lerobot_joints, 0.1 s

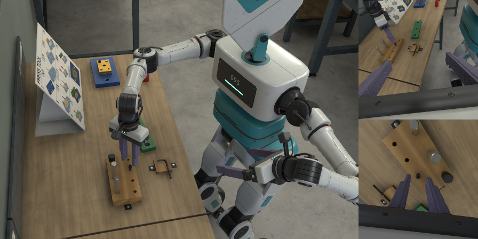R joints 91 8 -81 61 -94 99 28, 553 -41 92, -1 0 -100, 42 -91 0, 35. L joints 30 78 3 106 -43 93 -54, 361 278 280, 9 -82 -57, -100 -5 -8, 128. Torso joints 326. Base. Camera 1033 857 1220, -45 -59 -68, -83 56 6
{"right_j1.pos": 90.8, "right_j2.pos": 8.1, "right_j3.pos": -80.9, "right_j4.pos": 61.1, "right_j5.pos": -93.6, "right_j6.pos": 98.7, "right_j7.pos": 28.0, "right_grip.pos": 27, "left_j1.pos": 30.0, "left_j2.pos": 78.2, "left_j3.pos": 3.1, "left_j4.pos": 105.5, "left_j5.pos": -43.0, "left_j6.pos": 93.1, "left_j7.pos": -53.9, "left_grip.pos": 100, "t1.pos": 326.3, "forward.pos": 0.0, "left.pos": 0.0, "turn_left.pos": 0.0}

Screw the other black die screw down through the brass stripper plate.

{"right_j1.pos": 90.5, "right_j2.pos": 8.4, "right_j3.pos": -80.9, "right_j4.pos": 61.8, "right_j5.pos": -93.7, "right_j6.pos": 98.3, "right_j7.pos": 28.6, "right_grip.pos": 27, "left_j1.pos": 29.9, "left_j2.pos": 78.1, "left_j3.pos": 3.2, "left_j4.pos": 105.5, "left_j5.pos": -43.0, "left_j6.pos": 93.1, "left_j7.pos": -53.9, "left_grip.pos": 100, "t1.pos": 326.3, "forward.pos": -0.2, "left.pos": -0.1, "turn_left.pos": 0.0}
